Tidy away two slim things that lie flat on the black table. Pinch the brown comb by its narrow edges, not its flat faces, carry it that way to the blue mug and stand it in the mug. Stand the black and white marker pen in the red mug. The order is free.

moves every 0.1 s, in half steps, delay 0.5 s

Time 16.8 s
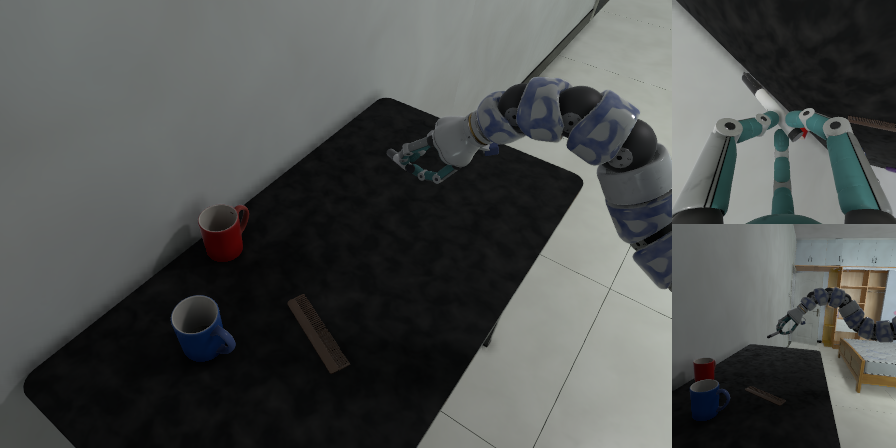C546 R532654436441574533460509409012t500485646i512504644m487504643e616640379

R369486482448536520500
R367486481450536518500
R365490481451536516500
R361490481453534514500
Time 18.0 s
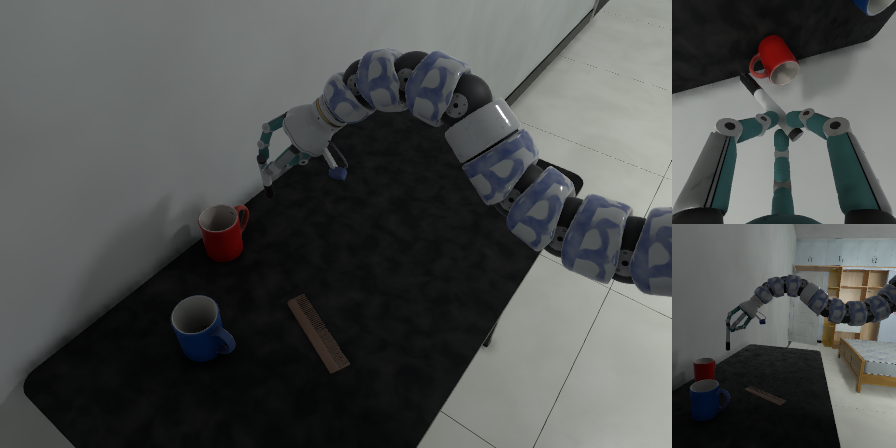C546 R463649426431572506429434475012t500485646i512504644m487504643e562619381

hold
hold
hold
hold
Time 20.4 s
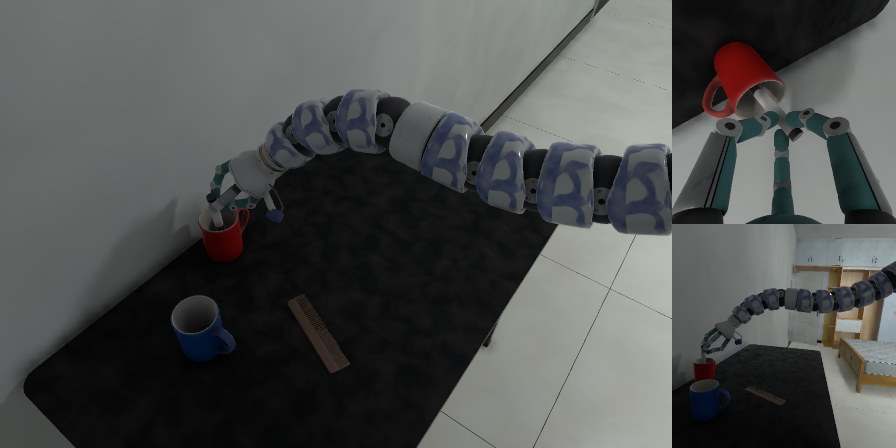C546 R446674425430571504429431486012t500485646i512504644m487504643e553616388

hold
hold
hold
R500496498
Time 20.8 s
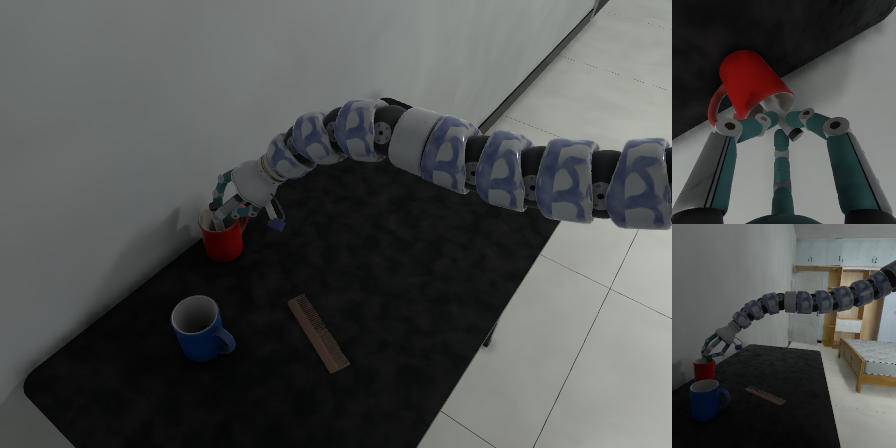C546 R446677425430571504429431487012t500485646i512504644m487504643e553617389

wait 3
Ri491498496m509499496
Ri497500499m503500499
Rt500499500i501501500m499501500
Rt500496500i502502500m497502500
Ri502502500
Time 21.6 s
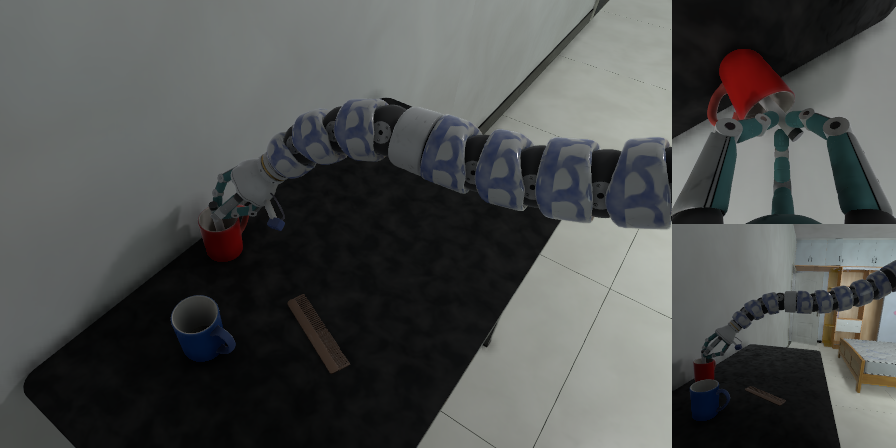C546 R446677425430571504429431486012t500485646i512504644m487504643e553617389

hold
R500496498t500497500
R508482497i502503502m500502502
R517468493i502504502m499503502
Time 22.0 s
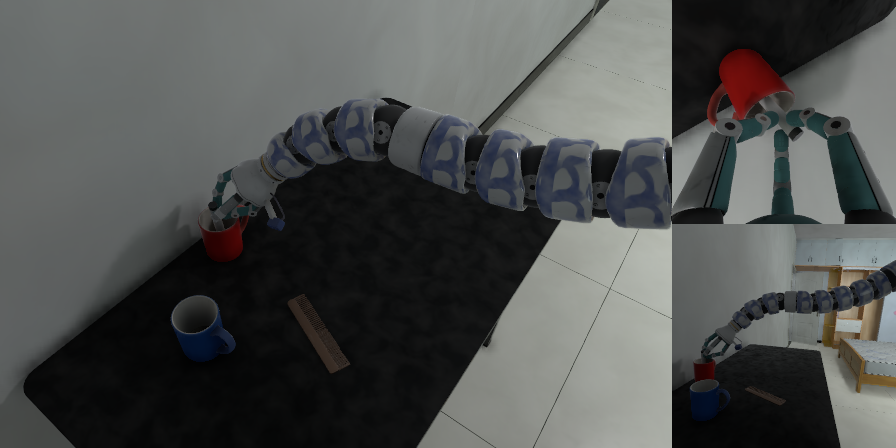C546 R446677425430571504429431486016t500483646i514504644m485505644e553617389

R533454483502500500500i502504502m498504502
R546448472506500498500i502503501
R555448462512500497500m499502501
R560454455516500495500m499501501
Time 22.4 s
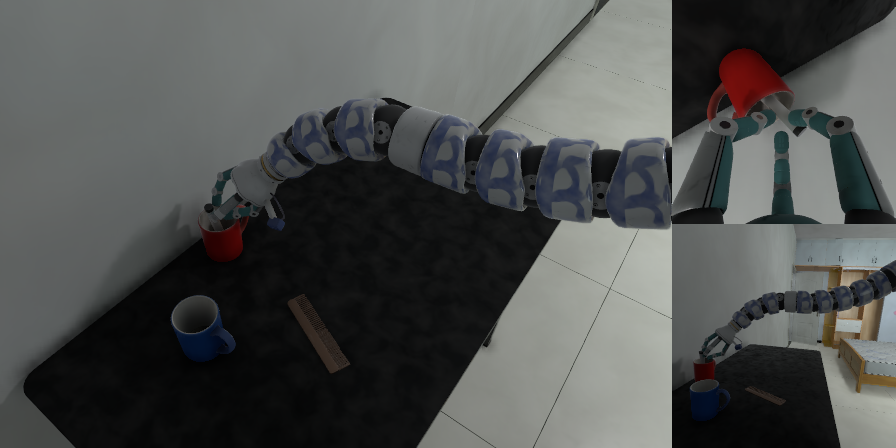C546 R446676425430571504429431486021t500479646i516506644m484506644e553617389

R564466449521500494500
R569476439525500488500e507500360
R578484426529496482500e499484333
R589490413532492474500
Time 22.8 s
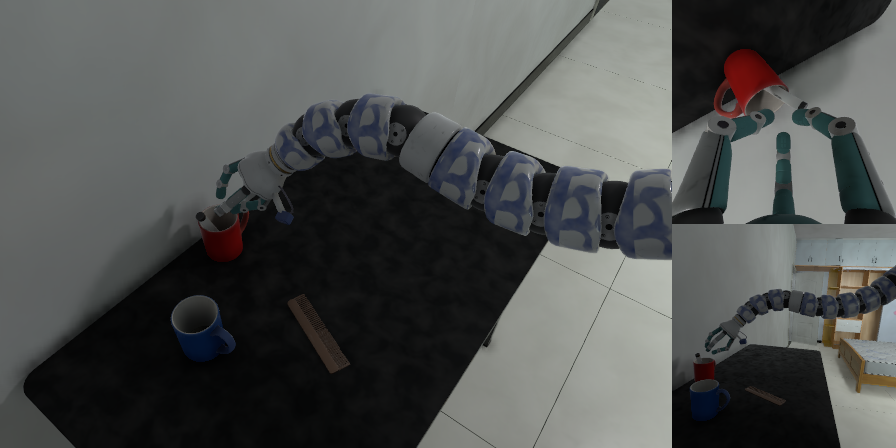C546 R453668422430571506429431484026t500479646i518510646m482510646e557623380

R605496396533486463500e497466309
R613512391530484454500e496470329
R600536400518480449500e496480377
R586554403510478447500
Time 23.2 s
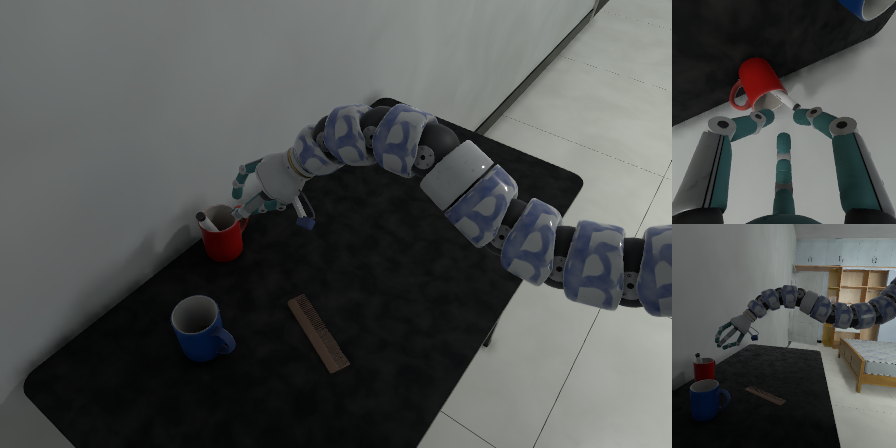C546 R462665414433573514426437477027t500479646i518510646m481510647e560628363

R569562417504478450500
R552568432500480456500
R530566454499484466500
R514558471498488476500
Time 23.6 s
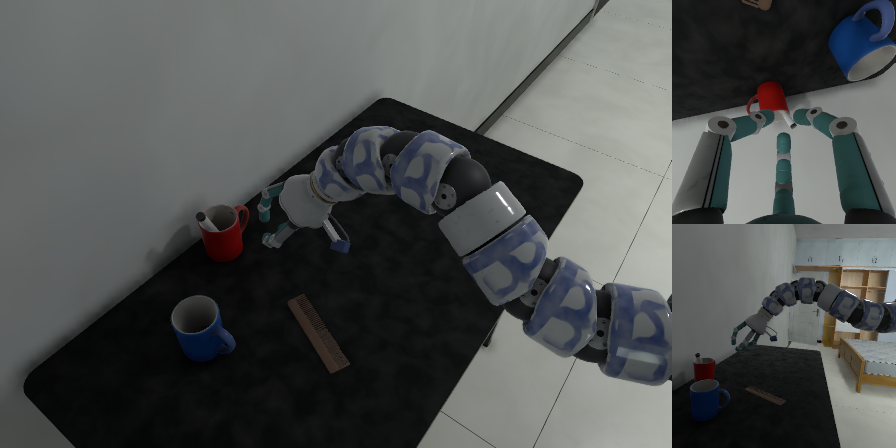C546 R479666398448582521418458461027t500479646i518510646m481510647e560624335

R505536486
hold
hold
R500502498
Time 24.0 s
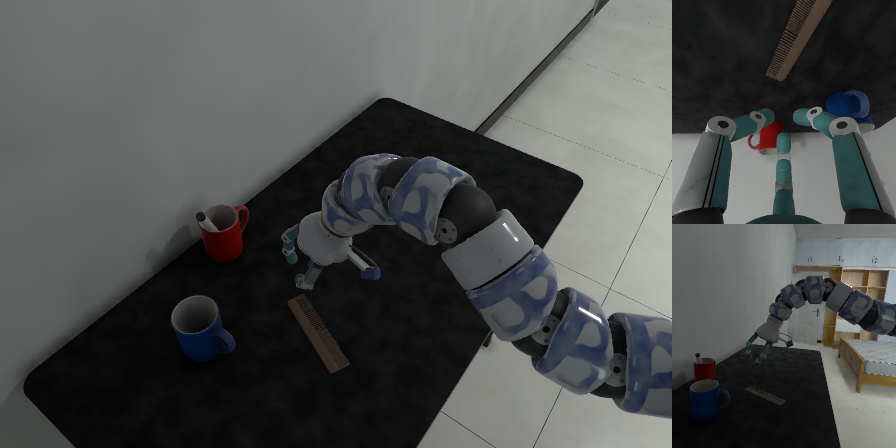C546 R489677386467593518415479451027t500479646i518510646m481510647e559626329

hold
hold
hold
hold
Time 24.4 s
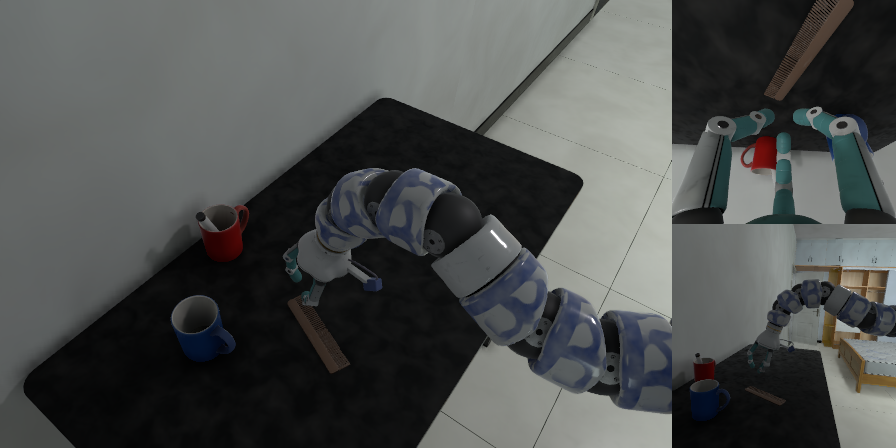C546 R490682385472594516416484449027t500479646i518510646m481510647e558627330

R502502498
hold
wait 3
Rt500496502i504502502m497502502
Rt500481505i517510505m483510505
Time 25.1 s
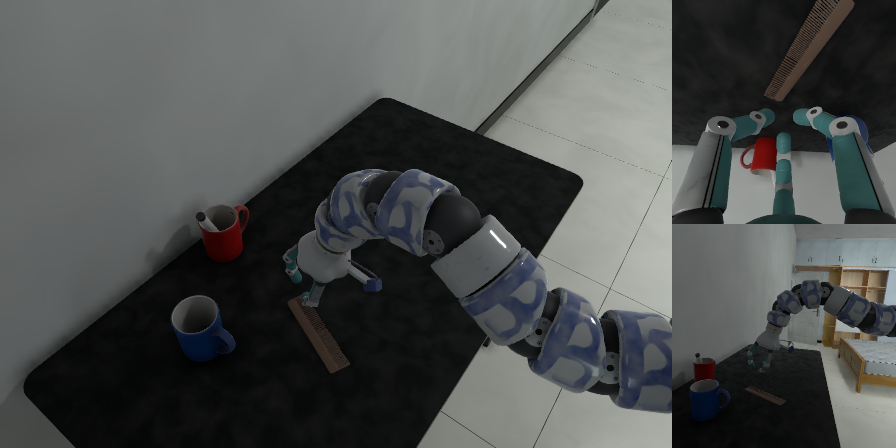C546 R490682385472595516416484449027t500479646i518510646m481510647e559627330

Rt500462505i536521505m465521505
Rt500452500i545526499m456526499
Rt500461496i537521495m463521495
Rt500476495
Rt500487496
Rt500494498
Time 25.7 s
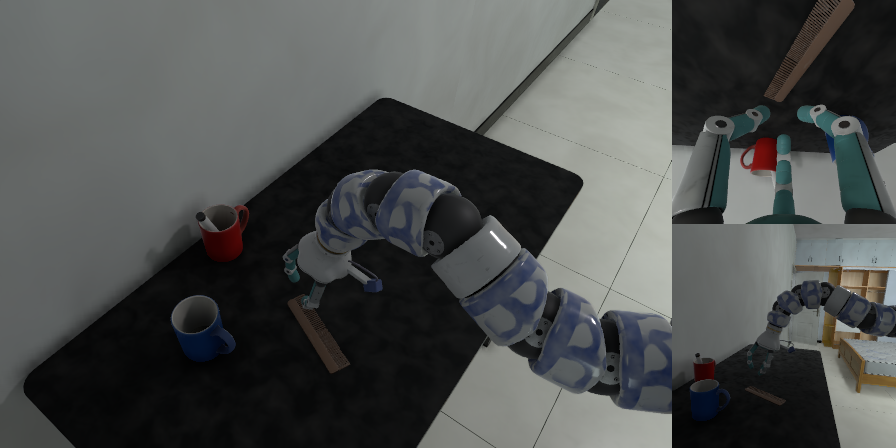C546 R490682385472595516416484449063t500460652i534520652m466520652e559627330

Rm499501499
Rt500502500i499500500m500500499
R496508500498500496500t500514500i490494500m510495500
R490522501495500490500t500513500m510494500
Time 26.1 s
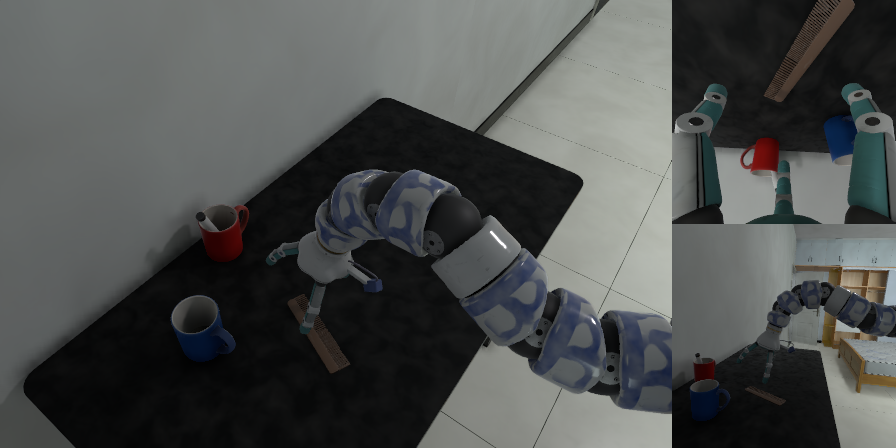C546 R490682385472595516416484449142t500418647i570540647m430540647e559627330

R484536503491500481500t500511500i491495500m510495500
R480546504488500473500t500507499i491495499m509495499
R480552504484500469500t500506500i491495500m509495500
R485550507484502469500t500505500i491495500m510494500
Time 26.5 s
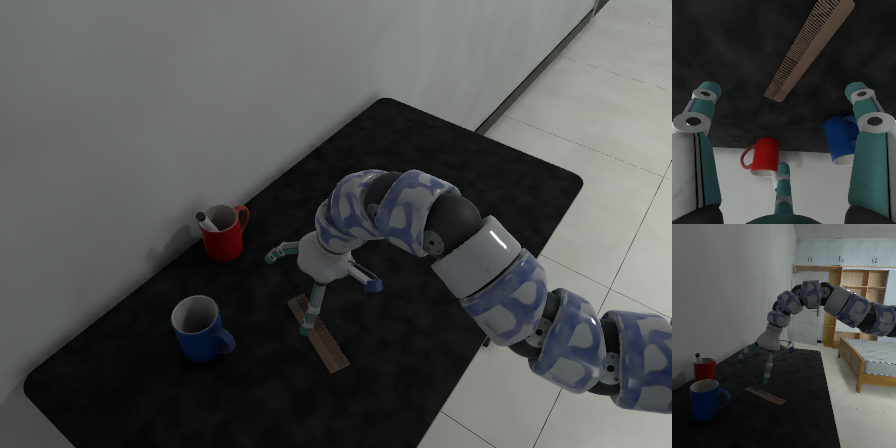C546 R490683385473595516416485449133t500425647i565537647m435537647e558627330

R492550503484502469500t500506500i490494500m510494500e452478599
R494546504488502473500t500507500i490495500m510494500e455474591
R496546502490500479500t500508500i490495500m510494500e461472581
R500542502493500485500t500508500i496498500m504498500
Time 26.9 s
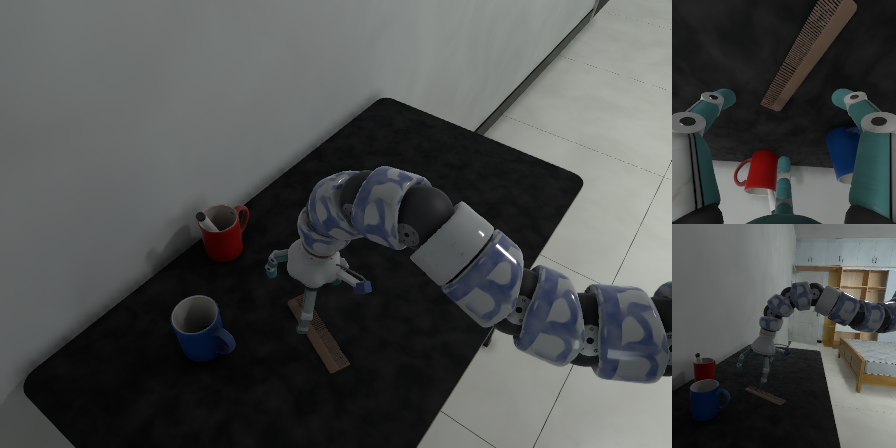C546 R487690385485598511414492449112t500435647i555531647m445532647e552624341

R502532500494500494500t500508500i496497500m504498500
R502522498t500508500i497498500
Rt500499500i496498499m504497499
Rt500509499i483490497m516490497
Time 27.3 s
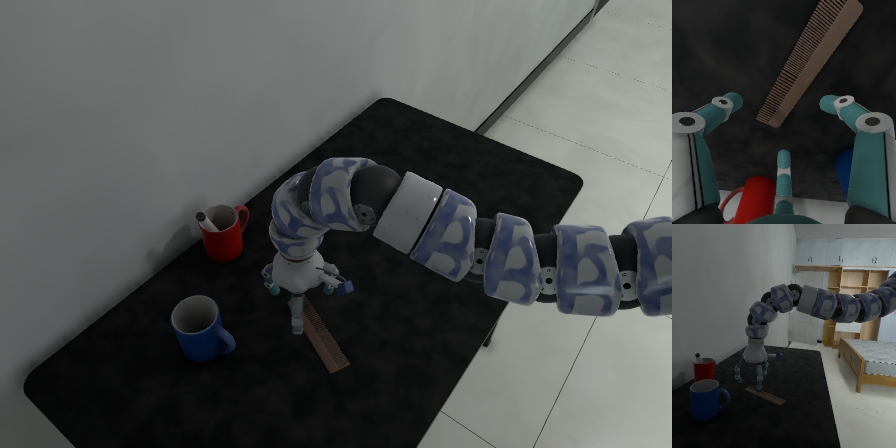C546 R486699386501600504413503450089t500443647i544525647m457525647e545620356

R500500500t500504499i495497499m505497499
Rt500515498i487492497m513493497
Rt500500501i508505501m492505501
Rt500503497i503502495m497502495
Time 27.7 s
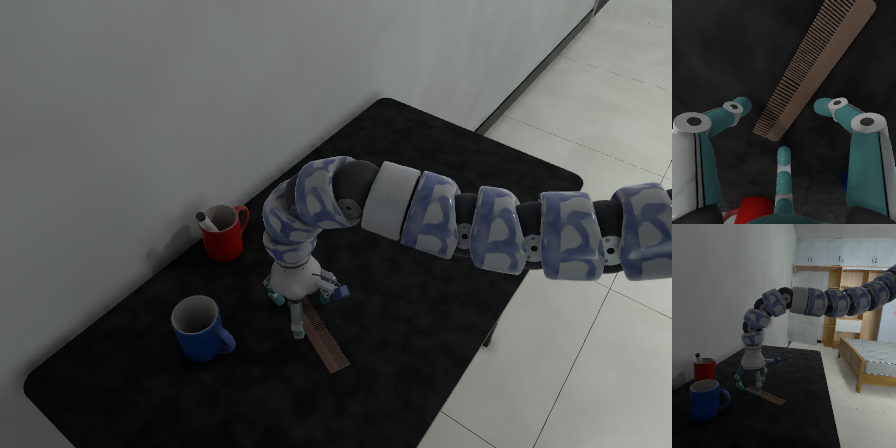C546 R486703386504600502414505450077t500451647i539523647m461523647e543618361

R500506500502500500500t500501495m496502495
R500514500502502502500t500503494i500500494m501500494
R500518500t500503494i498498494m503499494
R500518500t500504494i496498494m503498494
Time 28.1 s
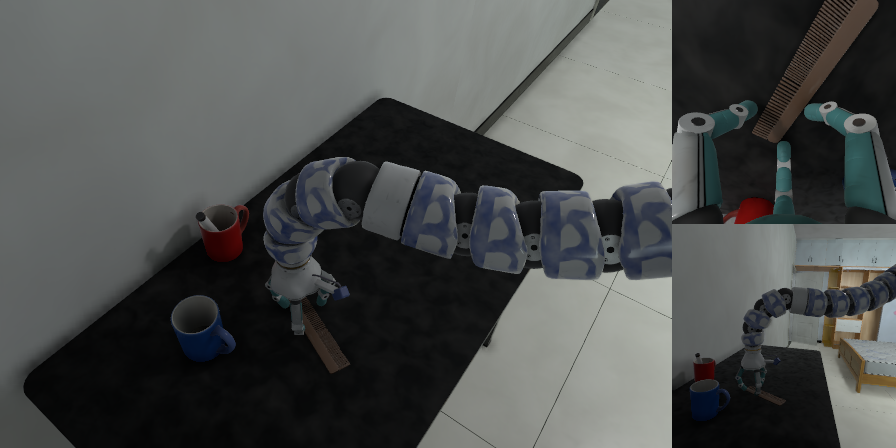C546 R486703386504600502413504450054t500461646i529517645m471517645e543619361

R500516500i496498494m504498494
R500514498i496498496m504497496
R500510498t500502498i496498498m504497498
R500508498t500502498i496498500m504498500
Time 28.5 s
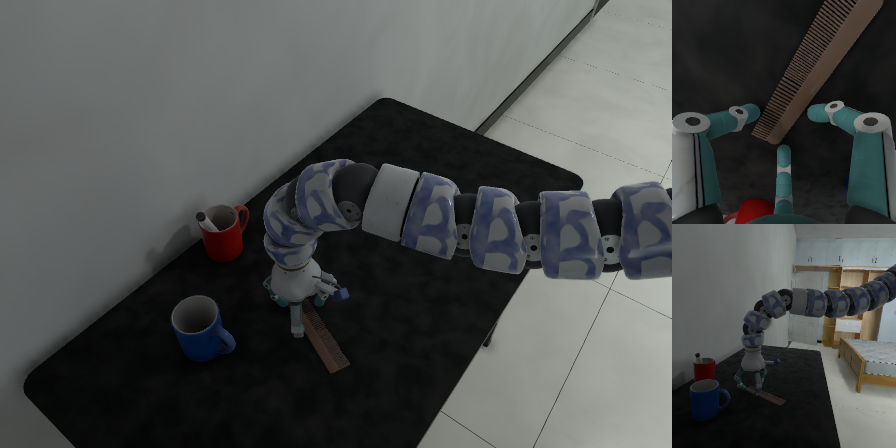C546 R486705386504600502413504451058t500462640i532518639m469518638e543619361

Rt500503498i496498501m504498501
Rt500501500i496498501m504498501
Rt500500502i496498501m504498501
Rt500500501i496498501m504498501
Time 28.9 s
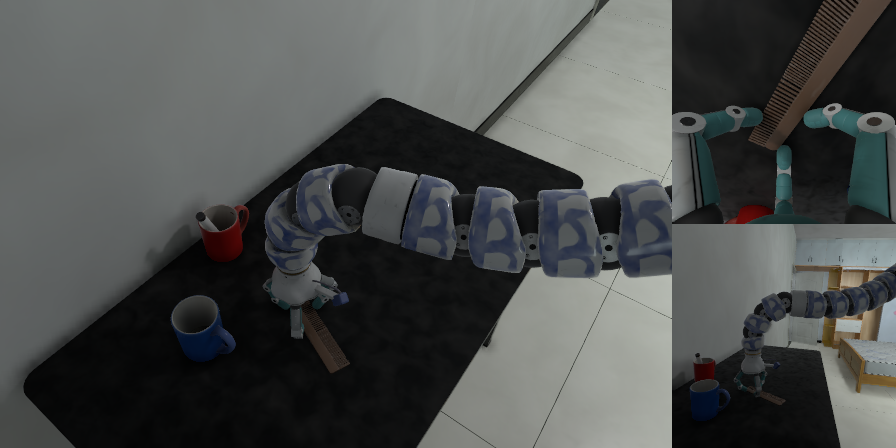C546 R486708386503600502413504451048t500466635i527515632m474515632e543620362

Ri497498501m504498501
Ri496498500m504498500
Ri496498500m504498500
Ri496498501m504498501
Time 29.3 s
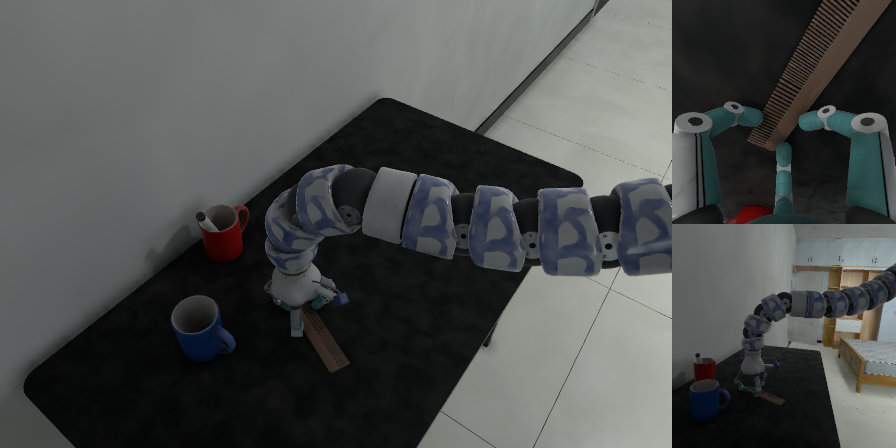C546 R486708386503600502413504451039t500466635i521512632m479512632e543620362

Ri497498501m503498501
Ri497498501m504498501
Ri496498501m504498501
Ri496498501m504498501
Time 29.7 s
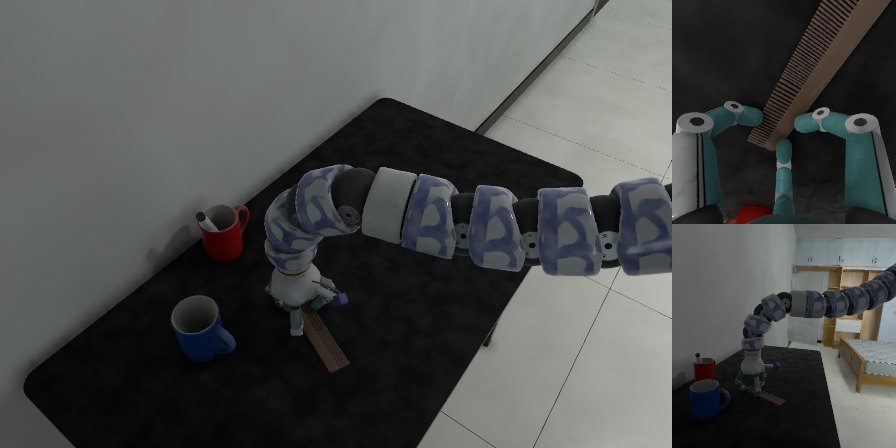C546 R485708386503600502413504451033t500466635i517510632m483510632e543620362

Ri496498500m504498500
Ri496498500m504498500
Ri496498500m504498500
Ri497498501m504498501
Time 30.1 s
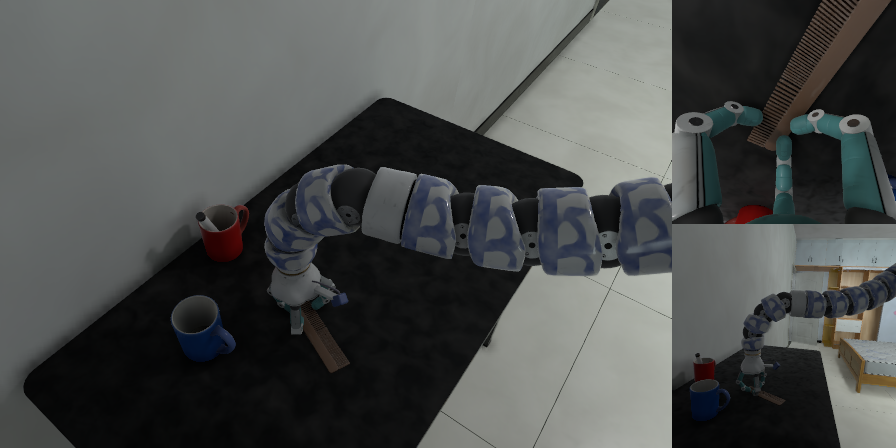C546 R485708386503600502413504451026t500466635i513508632m488507632e543620362

Ri497498501m503498501
Ri496498501m503498501
Rt500502499i499500499m501500499
R504506498t500505497i496498497m504498497
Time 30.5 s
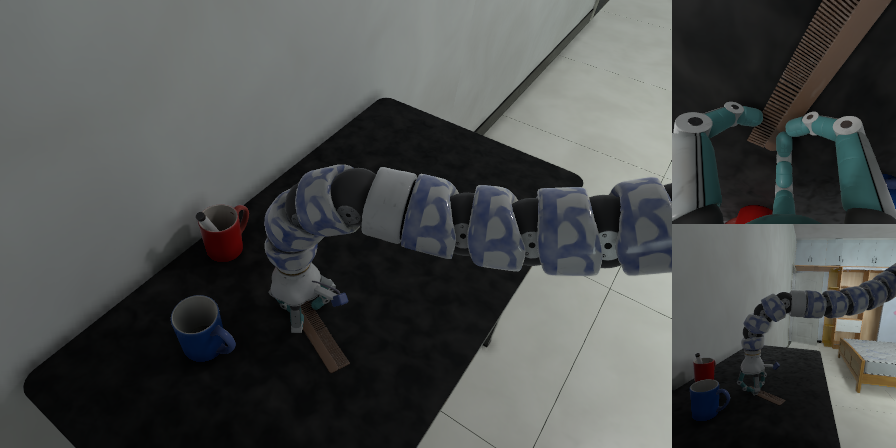C546 R485708386503600502413504451019t500466635i508505632m493504632e543620362

Rt500507496i494497495m506498495
hold
R502500496t500504499i495498497m506499497
R502480496t500501501i501503501m499504501
R502456498t500496503i514510505m485512505
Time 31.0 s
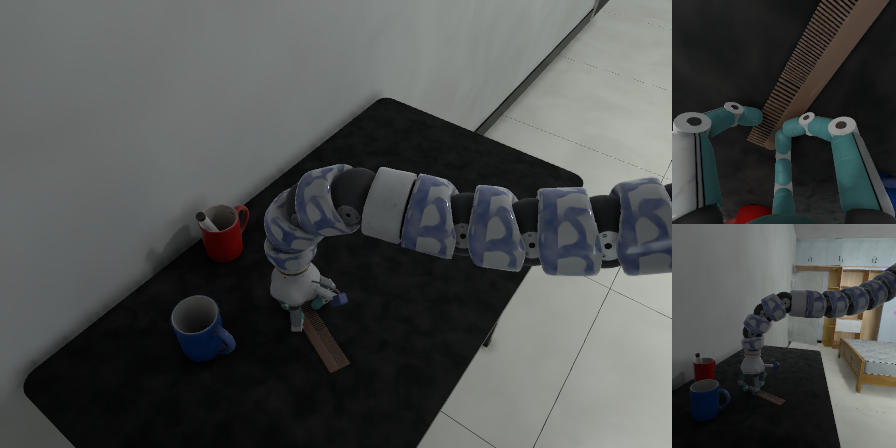C546 R485708386503600502413504451016t500466634i507503632m494502632e543620362

R502430498500498498500t500493505i523515506m477516506
R502422498t500494503i522513504m477514504
R504454496i514508502m486508502
R502492496
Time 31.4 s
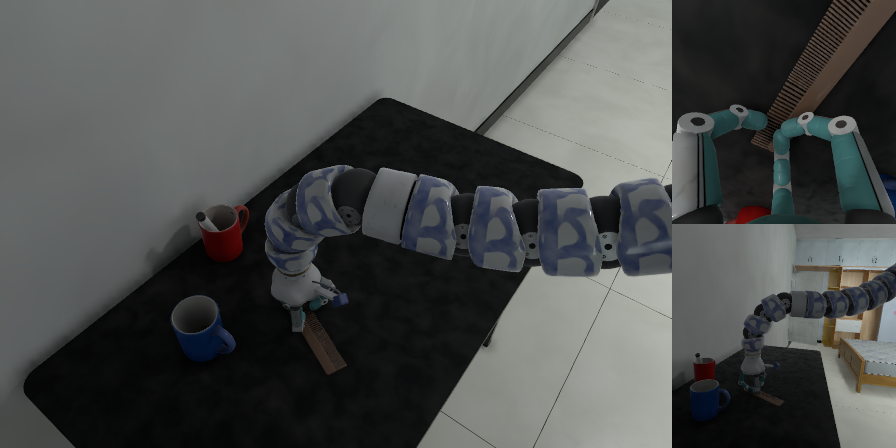C546 R486707386503600502413504451013t500471633i508503632m493502632e543620362

R504512498
hold
hold
hold
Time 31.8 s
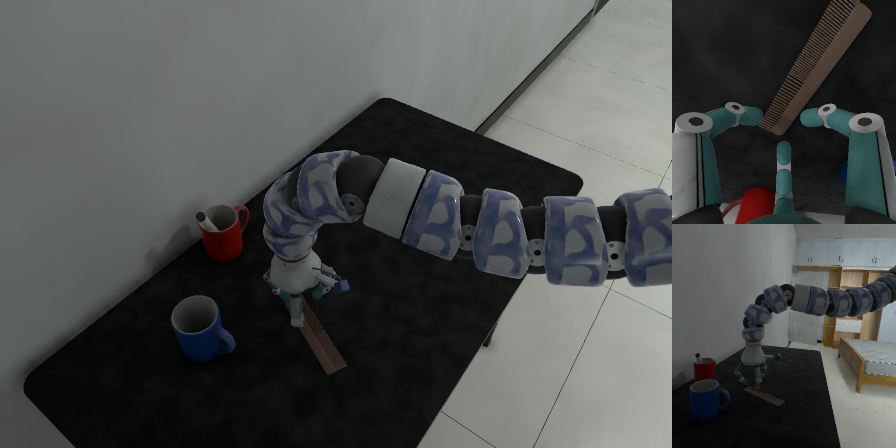C546 R486697386503600502413504450054t500465636i530517637m470517637e544617358

hold
R494510498500502500500t500492509i508505509m492505509
R490522497t500492510
R490528495
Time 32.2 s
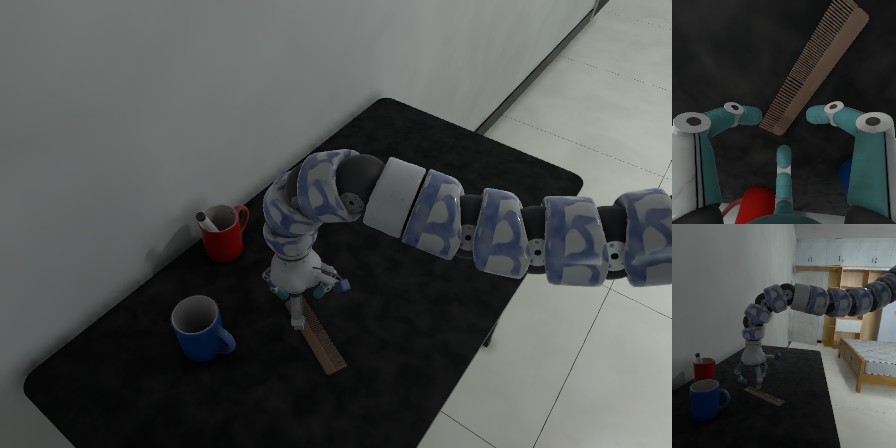C546 R486699386504600502413505450055t500465636i531518637m469518638e544618359

R494524496
R496512498
R500506498t500499500
Rt500498500
hold
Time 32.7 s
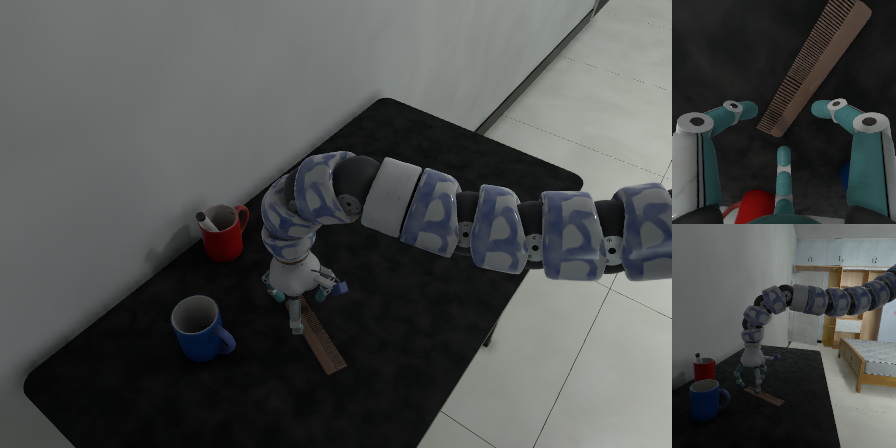C546 R485702386505600502413505451073t500457646i539522646m461523646e542617361

hold
hold
R500508498500502502500t500505496i496498497m504497496
R500516498
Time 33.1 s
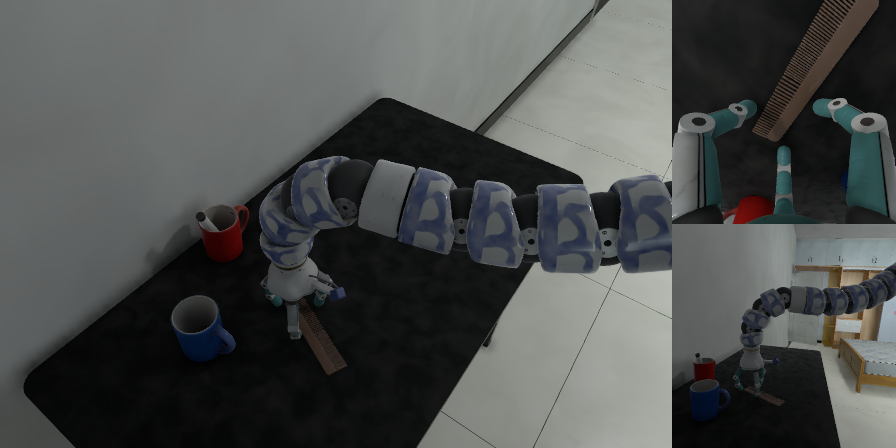C546 R485703385504600502413505451074t500455646i539523646m461523646e542617361

R500520500t500506494i495497494m505497494
R500520500t500504494i496498494m504498494
R502516500502500500500t500505494i496498494m504498494
R502514498i495497494m504498494
R502512500t500502498i495497495m504498495
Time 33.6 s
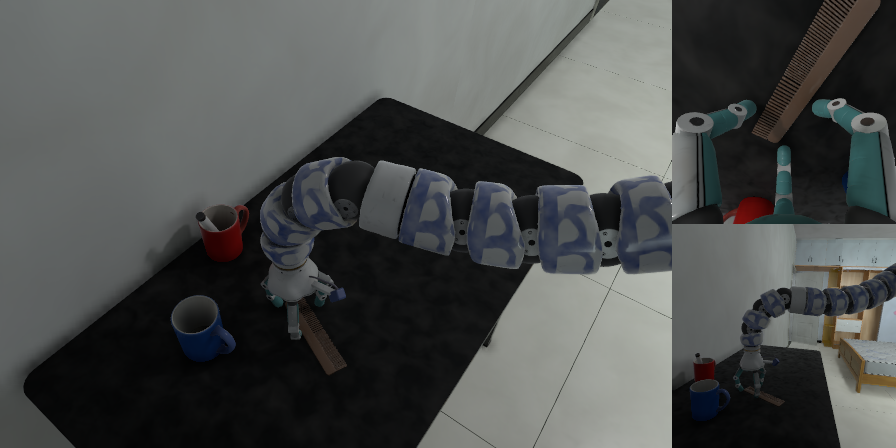C546 R485705385504600502413504452065t500460643i536521644m465520643e542618362

R502510500t500501498i495497496m504498496
Rt500500501i495497498m504497498
Rt500496505i500499500m504497499
Rt500497505
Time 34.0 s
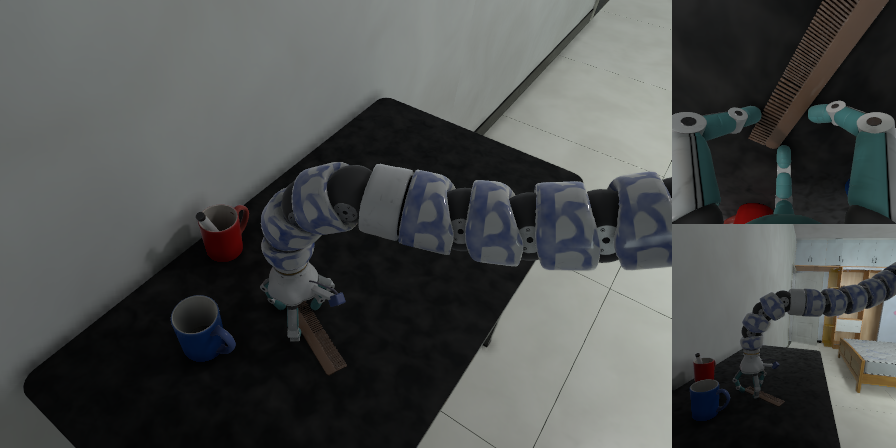C546 R485707385503600502413504452053t500465636i530518635m471517635e542618362

Rt500500502i499499499m501499499
Rt500505497i495497498m502498498
Rt500507496i494497497m503497498
Ri495496498m504497499
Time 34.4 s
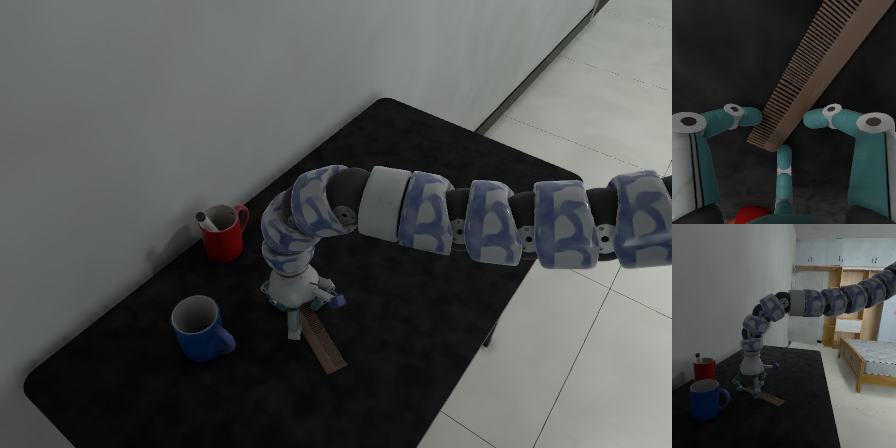C546 R485708386504600503413505452049t500464637i527516633m475515633e542618363

Rt500506497
Ri498495499m502496499
hold
hold
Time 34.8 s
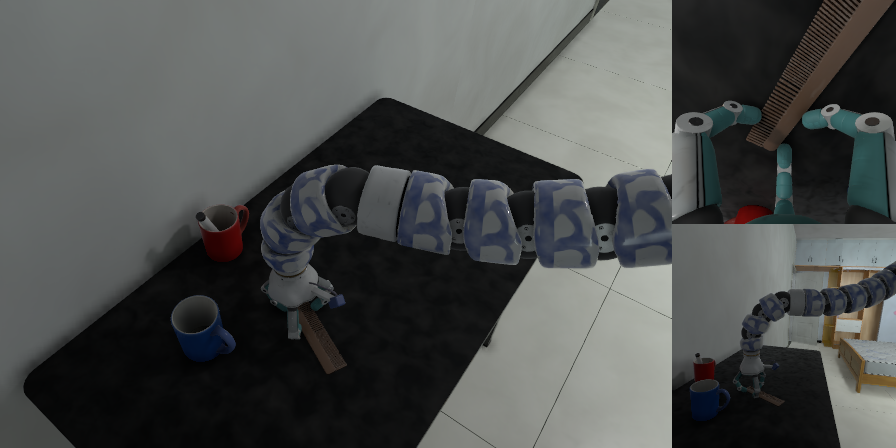C546 R485708386504600503413505452046t500465636i525515632m476515632e542618363

R502484498
R500462496
R498434498500498504500
R496414498499492508500t500507498i496496498m503496498
R492400495501486516500e521486458
R491394493500478524500e530484448
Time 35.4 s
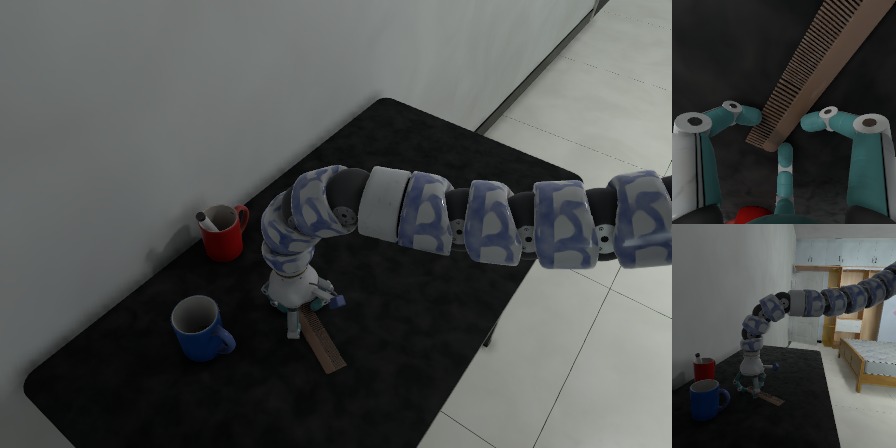C546 R485708386504600503413505452044t500465634i523515632m477515632e542618362

R489394493501474532500e533488438
R486398495503470538500
R487406493507468543500
R478406494510466549500
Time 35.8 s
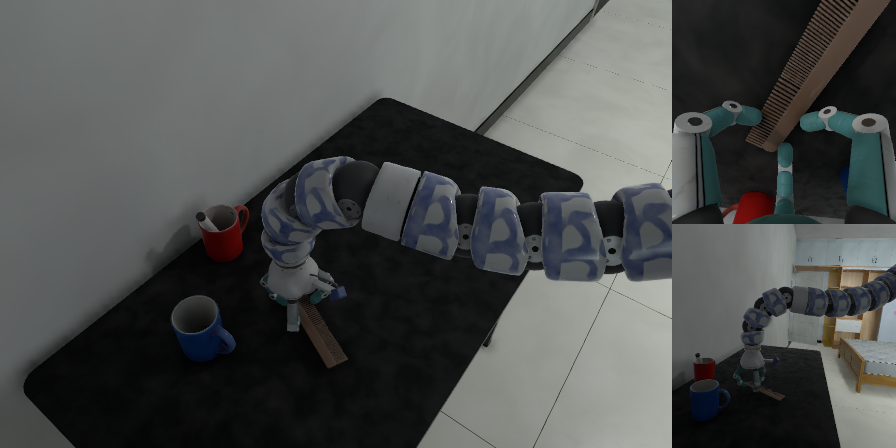C546 R484698385501600502414502449043t500465635i522515632m478515632e544617357

R475408490513464557500
R469408489517464564500
R463414485521464568500e551526442
R455418484525466570500e550534450
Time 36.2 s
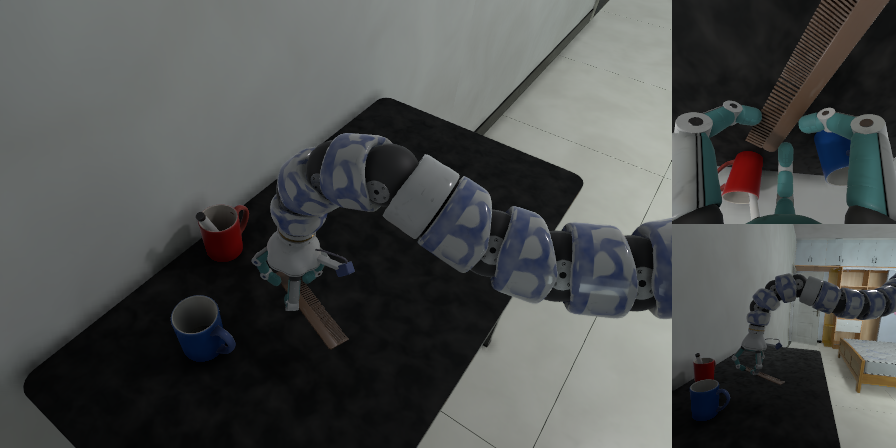C546 R481681384482598502423487437042t500465635i521515631m479515631e550616346

R451424484526468570500
R439426481530472571500
R429430478534474571500
R414436471537476567500
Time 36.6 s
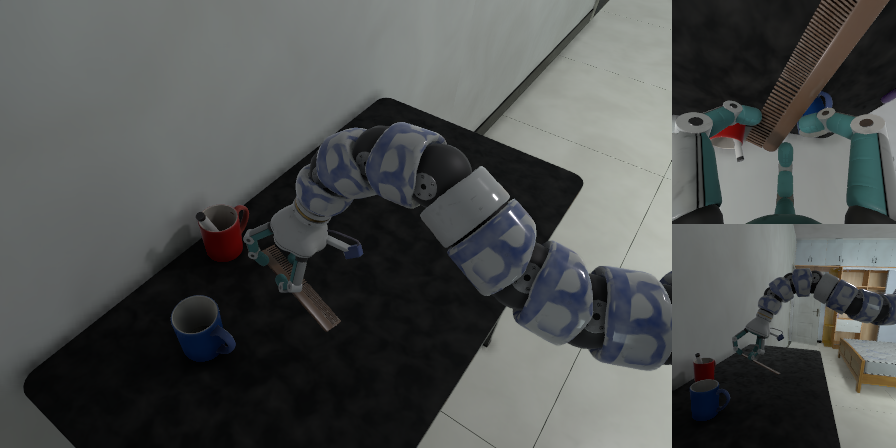C546 R475666383452588501444471422042t500465635i521515631m479515631e557618336

R402442470537480565500
R394456466534484557500
R394474466530488547500
R408490471524492532500
